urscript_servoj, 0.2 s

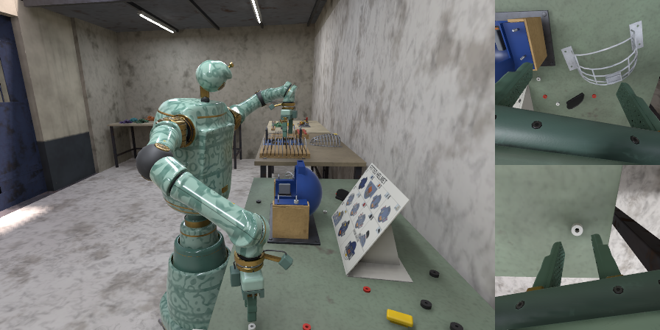R joints 92 66 -113 69 -102 73 -49, 481 -539 822, 0 -1 -100, 50 -87 1, 36. L joints 161 72 -132 125 154 -118 88, 354 338 1115, 0 0 -100, 0 100 0, 110. Torso joints 308. Base. Camera 689 -1061 1327, -36 90 -26, 93 37 -2
servoj([1.6080, 1.1474, -1.9723, 1.1973, -1.7833, 1.2821, -0.8508]) # right
rq_move(171) # right
servoj([2.8160, 1.2566, -2.3104, 2.1895, 2.6896, -2.0584, 1.5298]) # left
rq_move(0) # left
set_torso([0.308])
set_base([0.000, 0.000, 0.0000])

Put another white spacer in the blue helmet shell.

servoj([1.5695, 1.1242, -1.9641, 1.1657, -1.7633, 1.2498, -0.8485]) # right
servoj([2.8143, 1.2552, -2.3101, 2.1881, 2.6889, -2.0571, 1.5286]) # left
set_base([0.000, 0.000, 0.0001])
